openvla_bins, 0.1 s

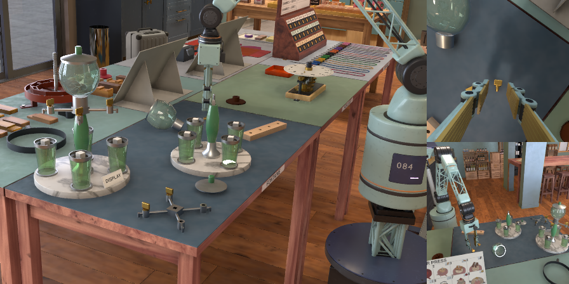R -27 -153 2265, -5 93 36, 2 -36 93, 45. Camera 738, 5 -93 -36

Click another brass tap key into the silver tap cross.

128 131 129 128 128 127 65
